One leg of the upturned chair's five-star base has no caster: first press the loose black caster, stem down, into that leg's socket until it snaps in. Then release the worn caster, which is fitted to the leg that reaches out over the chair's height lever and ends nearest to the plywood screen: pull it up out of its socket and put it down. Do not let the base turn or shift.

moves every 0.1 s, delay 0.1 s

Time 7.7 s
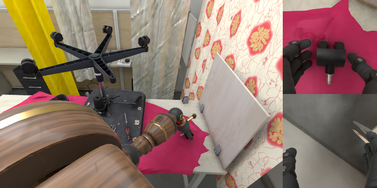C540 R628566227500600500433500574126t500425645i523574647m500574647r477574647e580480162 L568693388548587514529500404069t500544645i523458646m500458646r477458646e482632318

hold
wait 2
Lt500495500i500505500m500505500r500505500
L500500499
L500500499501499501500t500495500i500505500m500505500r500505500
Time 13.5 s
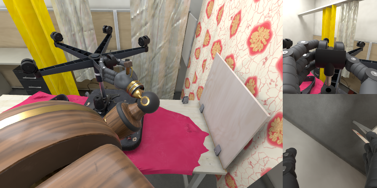C540 R629566227500600500433500574126t500425645i523574647m500574647r477574647e580480162 L464571385435475572574500567039t500530644i523472646m500472646r477472646e433631319

L500500501501500500500
L499503502501500501500
L499504502
L499504501
L500505501
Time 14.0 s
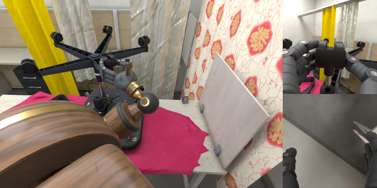C540 R628566227500600500433500574126t500425645i523574647m500574647r477574647e580480162 L464572386435473571574500567039t500530644i523472646m500472646r477472646e432630319

L500504500
L500503499
L500503499
L499503500
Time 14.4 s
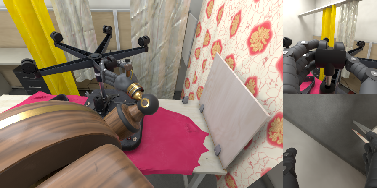C540 R628566227500600500433500574126t500425645i523574647m500574647r477574647e580480162 L464573386435474571574500567039t500530644i523472646m500472646r477472646e431631318

L499502500
L500502500
L500503500
L500504500
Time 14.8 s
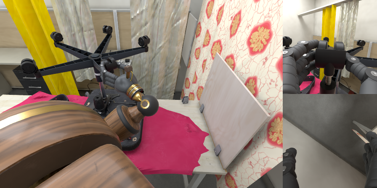C540 R629566227500600500433500574126t500425645i523574647m500574647r477574647e580480162 L464575386435474571574500567039t500530644i523472646m500472646r477472646e431631317

L500505500
L500505500
L500506500
L499506500
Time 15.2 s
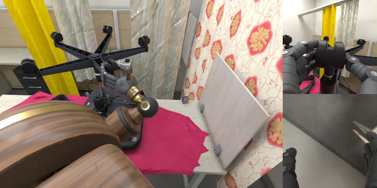C540 R628566227500600500433500574126t500425645i523574647m500574647r477574647e580480162 L464577386435473571574500567039t500530644i523472646m500472646r477472646e431632315

L499504500
hold
hold
hold
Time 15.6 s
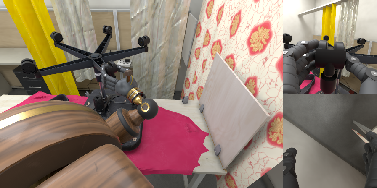C540 R628566227500600500433500574126t500425645i523574647m500574647r477574647e580480162 L464579386435473571574500567039t500530644i523472646m500472646r477472646e431632314

hold
L500500500
L500502500
L500504500
L499504500
L499505500
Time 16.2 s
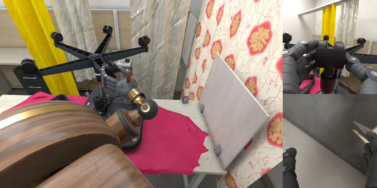C540 R628566227500600500433500574126t500425645i523574647m500574647r477574647e580480162 L464580386435473571574500567040t500530644i523472646m500472646r477472646e431633313

L500507500
L500508501t500468488i500519494m500519494r500519494
L499510501t500467486i500518495m500518495r500518495
hold
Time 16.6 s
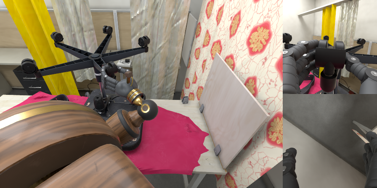C540 R628566227500600500433499574126t500425645i523574647m500574647r477574647e580480162 L464580386435472571574499567040t500530644i523472646m500472646r477472646e430633314

L500501502500500500500
L500501502499500500500
hold
hold
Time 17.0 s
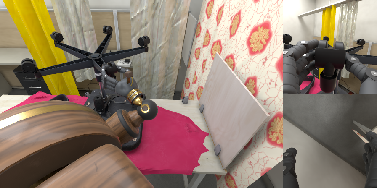C540 R628566227500600500433500574126t500425645i523574647m500574647r477574647e580480162 L464580386436472571574500567039t500529644i523472646m500472647r477471646e430632313

hold
hold
L499500500499499499500
L499499500
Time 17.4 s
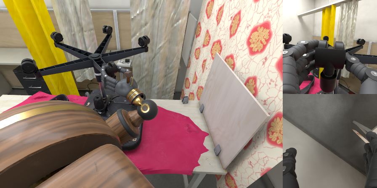C540 R628566227500600500433500574126t500425645i523574647m500574647r477574647e580480162 L464580386436472571574500567039t500529644i523472646m500472647r477471646e430632313

L500498500499500500500
L500497500
hold
hold
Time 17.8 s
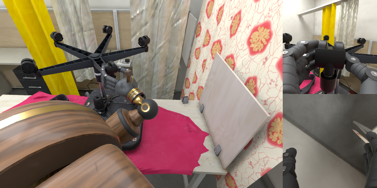C540 R628566227500600500433500574126t500425645i523574647m500574647r477574647e580480162 L464579386435474571574500567039t500529644i523472646m500472647r477471646e431633313

L499497500
L499498500t500483495i500510498m500509498r500510498
L499499500t500501500i500501500m500501500r500501500
Lt500501500i500499500m500499500r500499500
Lt500502500i500497500m500497500r500497500
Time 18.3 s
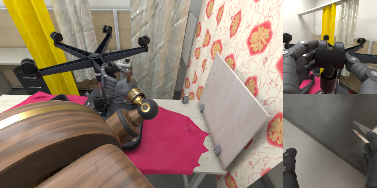C540 R628566227500600500433500574126t500425645i523574647m500574647r477574647e580480162 L464579386435474571574500567041t500530644i523471647m500472647r477471647e431633313

L499500501t500503500i500496500m500496500r500496500
Lt500505500i500494500m500493500r500494500
Lt500506501m500495500r500496500
Lt500504501
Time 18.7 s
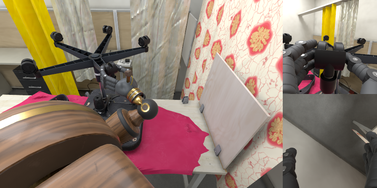C540 R629566227500600500433500574126t500425645i523574647m500574647r477574647e580480162 L464579386435473571574500567049t500534644i523467647m500467647r477467647e431632314

hold
Lt500502501i500497501m500497501r500496501
Lt500511503i500489502m500489502r500484501
Lt500522503i500479502m500475502r500455496
Lt500531501i500469500m500472501r500449490
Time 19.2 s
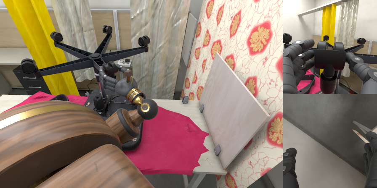C540 R628566227500600500433500574126t500425645i523574647m500574647r477574647e580480162 L464579386435473571574500567061t500540646i523461648m500461648r477460648e431632314

Lt500529498i500472498m500474498r500454483
Lm500484497r500474485
Lt500510497r500486490
Lr500493494
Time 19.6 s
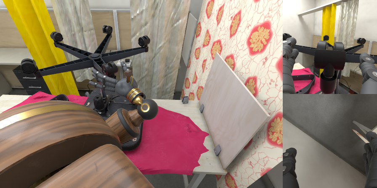C540 R628566227500600500433500574126t500425645i523574647m500574647r477574647e580480162 L464579386435473571574500567124t500572647i523428648m500430648r477404635e431632314

hold
L502499498t500493499i500508499m500508499r500498499
L505499495t500489500i500512500m500512500
L509500490t500489499i500510499m500511499
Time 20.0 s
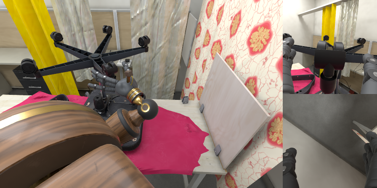C540 R629566227500600500433500574126t500425645i523574647m500574647r477574647e580480162 L464579385435473571574500567126t500573646i523429647m500429647r477397629e431633313

L516501485t500491499i500510499m500511500
L523501485500498499500t500493499i500511499m500512500
L531501491499497499500t500494500i500512500m500512500
L539501504498497499500t500494500i500513500m500512500
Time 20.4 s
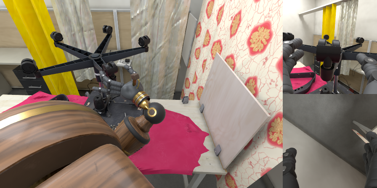C540 R629566227500600500433500574126t500425645i523574647m500574647r477574647e580480162 L471580380434474571573500568098t500561645i523444646m500445647r477397629e448641301

L545501520497498498500t500493500i500506500m500505500
L545501534496500498500t500492500i500505500m500505500
L540500544495504498500t500491500i500504500m500504500
L533499550495507498500t500490500
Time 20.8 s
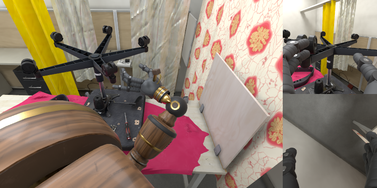C540 R628566227500600500433500574126t500425645i523574647m500574647r477574647e580480162 L489580387431479569571501571082t500554645i523454646m500454647r477397629e475640301

L526499554495510498500t500497500i500504500m500504500r500501501
L519499558494512498500t500487499i500513499m500513499r500503503
L514500560494513499500t500498500i500501500m500501500r500501500
L510500561494513499500t500498499m500497500r500499499
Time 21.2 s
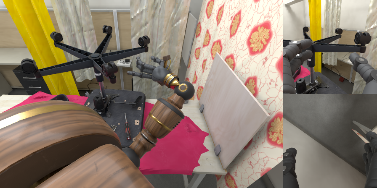C540 R628566227500600500433500574126t500425645i523574647m500574647r477574647e580480162 L502580411440487579579504561067t500546645i523460646m500461646r477398630e482633317

L508500562493514498500t500501500
L507499557494513497500i500497500r500496496
L505498547495511498500r500497497
L503498534496509498500
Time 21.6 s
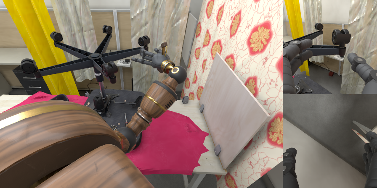C540 R629566227500600500433500574126t500425645i523574647m500574647r477574647e580480161 L507580437455495589589506545067t500544645i523459646m500459646r477399631e479623333

L501498522497506498500r500498498
L500499511498504499500
L500500504r500496497
hold
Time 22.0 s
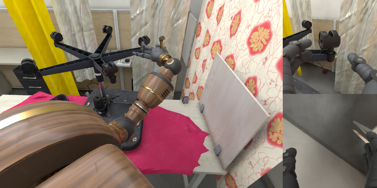C540 R628566227500600500433500574126t500425645i523574647m500574647r477574647e580480162 L509580448463500593593506537068t500544645i523458646m500458646r477400631e477619339

L499500500r500498498
hold
hold
L498500506
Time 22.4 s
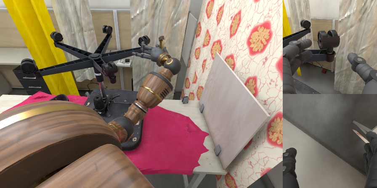C540 R628566227500600500433500574126t500425645i523574647m500574647r477574647e580480162 L509580448464500593593506536068t500544645i523458646m500458646r477397629e476619339

L497500513
L495500520
L494501525500501500500
L493502524
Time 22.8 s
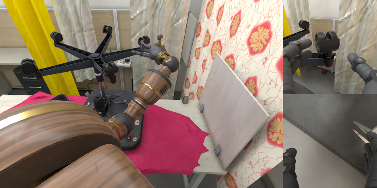C540 R628566227500600500433500574126t500425645i523574647m500574647r477574647e580480162 L507580455464500593593506536068t500544645i523458646m500458646r477397629e476616342

L493503519
L494502514
L495501511
L496500510
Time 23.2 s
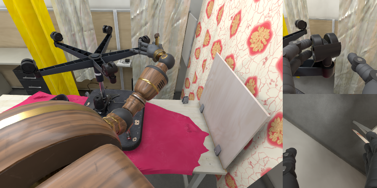C540 R628566227500600500433500574126t500425645i523574647m500574647r477574647e580480162 L505581463465500594593507535068t500544645i523458646m500458646r477397629e475612346

L496500510
L497500508
L498500505
L499499502
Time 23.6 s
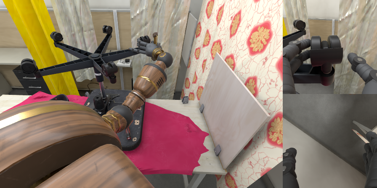C540 R628566227500600500433500574126t500425645i523574647m500574647r477574647e580480162 L503582467465500594593507535068t500544645i523458646m500458646r477397629e475610347

hold
hold
hold
L498501499t500495500i500505500m500505500
L496502499
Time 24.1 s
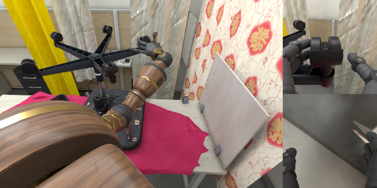C540 R628566227500600500433500574126t500425645i523574647m500574647r477574647e580480162 L503581467465500594593506535068t500544645i523458646m500458646r477397629e475610348

L496502499t500495500i500505500m500505500
L497501498t500495500i500505500m500505500
L498501498t500495500i500505500m500505500
L499500499t500495500i500505500m500505500
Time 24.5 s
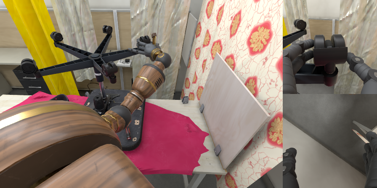C540 R629566227500600500433500574126t500425645i523574647m500574647r477574647e580480162 L502582467465500594593506535056t500538645i523464646m500464646r477397629e474611347

Lt500495500i500505500m500505500
Lt500495500i500505500m500505500
Lt500495500i500505500m500505500
Lt500499500i500500501m500505500
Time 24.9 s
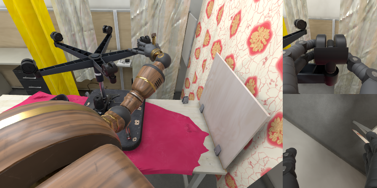C540 R628566227500600500433500574126t500425645i523574647m500574647r477574647e580480162 L502582466465500594593506535046t500533645i523469647m500470647r477397629e473611347

Lt500488497i500509498m500509498r500503502
Lt500475492i500519495m500518495r500506505
Lt500465486i500527491m500526491r500506505
Lr500506505
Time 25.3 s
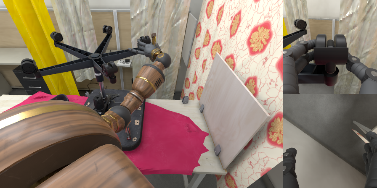C540 R628566227500600500433500574126t500425645i523574647m500574647r477574647e580480162 L502582466465500594593506535042t500531645i523471646m500471646r477401632e473611347

Lt500466486i500527491m500527491r500506505
Lr500507505
Lr500507504
L499500500500500501500r500507504
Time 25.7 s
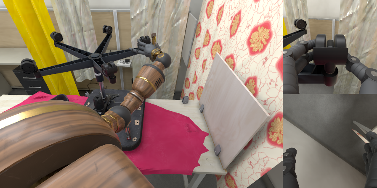C540 R628566227500600500433500574126t500425645i523574647m500574647r477574647e580480162 L502582466465500594593506535041t500530644i523471646m500471646r477408638e473611347

Lr500507504
Lr500507504
L499499500501500499500
L499499500502500496500r500507504
L500498500503500493500
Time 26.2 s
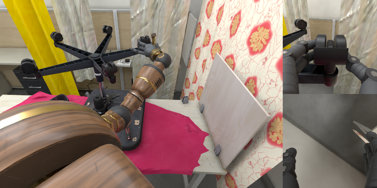C540 R628566227500600500433500574126t500425645i523574647m500574647r477574647e580480162 L502582467464500593593504536041t500530644i523471646m500471646r477413640e473611347

L500496500504501491500
L500496500504501490500
L499496500505500489500
L500496500505500489500
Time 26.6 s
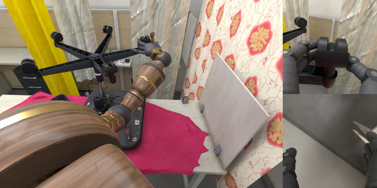C540 R629566227500600500433500574126t500425645i523574647m500574647r477574647e580480162 L502581467464501593593496536039t500530644i523474646m500473646r477412640e474610348

L500495500506500488500
L500495500506500488500i500522492r500507504
L499498500505500491500r500507504
L500500500503500493500
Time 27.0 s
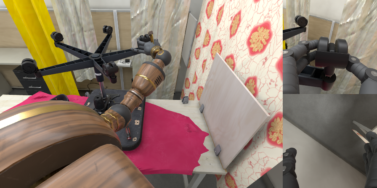C540 R629566227500600500433500574126t500425645i523574647m500574647r477574647e580480162 L501578467465500594592485535039t500530644i523474646m500473646r477413641e474610349

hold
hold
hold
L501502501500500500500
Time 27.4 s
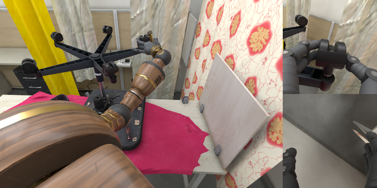C540 R629566227500600500433500574126t500425645i523574647m500574647r477574647e580480162 L501578466465500594592481535039t500530644i523475645m500473646r477414641e473610349

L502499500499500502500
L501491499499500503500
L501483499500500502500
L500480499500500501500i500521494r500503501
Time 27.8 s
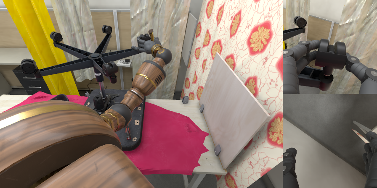C540 R628566227500600500433500574126t500425645i523574647m500574647r477574647e580480161 L502576466465500594593485535039t500530644i523475645m500472646r477419644e474609348

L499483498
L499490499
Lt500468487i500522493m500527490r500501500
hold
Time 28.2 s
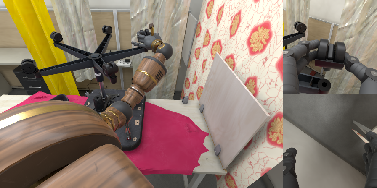C540 R628566227500600500433500574126t500425645i523574647m500574647r477574647e580480162 L502570466465500594593486535039t500529644i523474646m500472646r477422645e475607350

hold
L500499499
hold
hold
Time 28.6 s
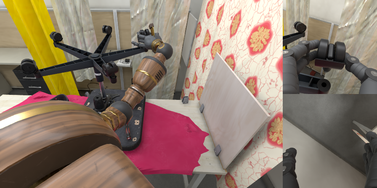C540 R628566227500600500433500574126t500425645i523574647m500574647r477574647e580480162 L502570466465500594593486535039t500529644i523474646m500472646r477423645e475607350

hold
L505499497
L511498493499501500500
L521498486497502499500
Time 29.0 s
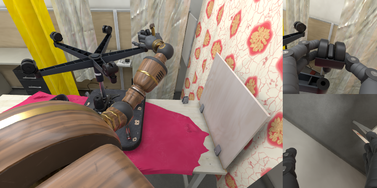C540 R629566227500600500433500574126t500425645i523574647m500574647r477574647e580480162 L504570465465500594593486535039t500529644i523474646m500472646r477423645e476607349

L531501480495502498500
L539507476492502497500
L542514473489503496500
L541524474486504496500
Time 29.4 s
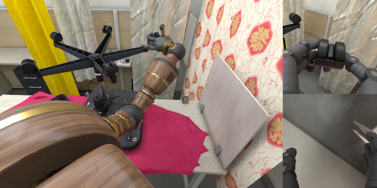C540 R628566227500600500433500574126t500425645i523574647m500574647r477574647e580480162 L518572456468511594593486533039t500529644i523474646m500472646r477423645e485608346

L538533476484504496500
L534540479483503496500
L530545482482503496500
L527548483482503496500
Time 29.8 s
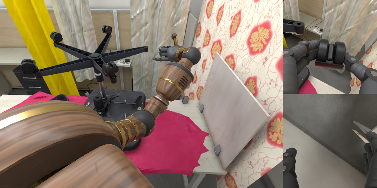C540 R628566227500600500433500574126t500425645i523574647m500574647r477574647e580480162 L534589446475535590594488531039t500529644i523474646m500472646r477423645e496610339

L524550483482503497500
L522551483482503498500
L519552484483503498500
L518553483483503498500
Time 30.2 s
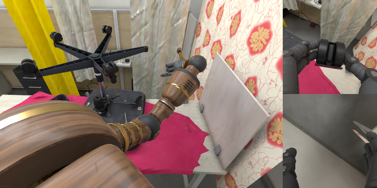C540 R628566227500600500433500574126t500425645i523574647m500574647r477574647e580480162 L545611438480558579595493530039t500529644i523474646m500472646r477423645e501610336

L516553482483502498500
L515552481483502498500
L515553481484503498500
L514553480484503497500
